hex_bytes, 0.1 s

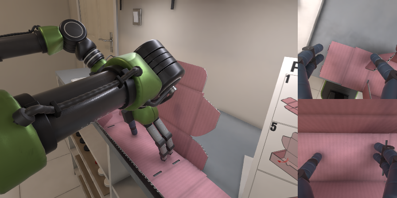R 15 293 366, 22 96 17, 69 -3 -72, 105, tips 0 -62 145, 12 60 146, -12 61 146. L -109 262 556, 25 93 28, 80 -4 -59, 96, tips 0 57 145, 12 -56 147, -12 -56 146. Base. Camera 313, 2 42 91, 100 -5 0

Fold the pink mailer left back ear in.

80080080080080080028D8008008008008008008008008007D38717EB81381B7DC3BA800800800800800800800800800800800800
